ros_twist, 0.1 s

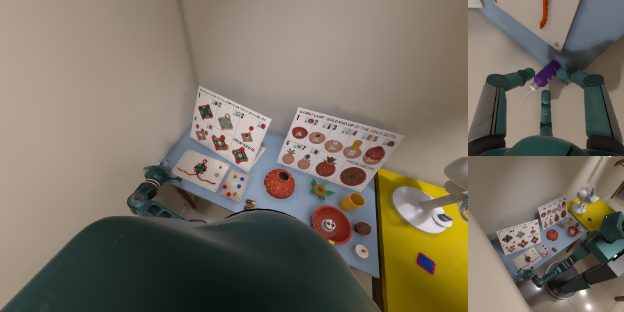R 241 538 800, 46 61 -64, -88 26 -39, 43, tips 0 -30 153, 26 15 152, -26 15 153. Base. Camera 91 35 1487, 48 27 -84, 48 -87 0

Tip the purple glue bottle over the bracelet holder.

twist: {linear: {x: 0.005, y: 0.017, z: -0.026}, angular: {x: 0.00, y: 0.00, z: 0.00}}
gripper: {position: 0.044}
thumb: {thumb_x: 0.000, thumb_y: 0.000, thumb_z: 0.000}
index: {index_x: 0.000, index_y: 0.000, index_z: 0.000}
middle: {middle_x: 0.000, middle_y: 0.000, middle_z: 0.000}
cmd_vel: {linear: {x: 0.000, y: 0.000}, angular: {z: 0.00}}
